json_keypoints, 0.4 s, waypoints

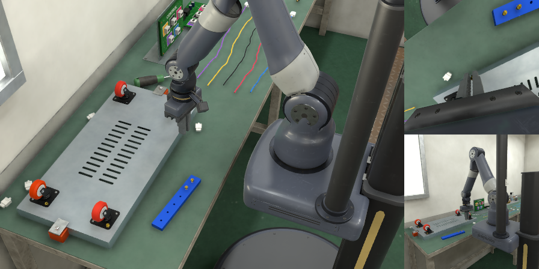R 393 1 42, 0 1 -100, 21 98 1, 8. Base. Camera -57 944 1049, 27 -66 -70, -92 -39 0
{"arm": {"points": [392.9, 0.7, 162.2, 390.0, -12.1, 42.1, 395.7, 15.0, 42.3]}, "base": [0.0, 0.0, 0.000]}

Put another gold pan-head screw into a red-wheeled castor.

{"arm": {"points": [426.1, -69.5, 157.2, 424.2, -79.6, 37.2, 428.3, -60.0, 37.2]}}
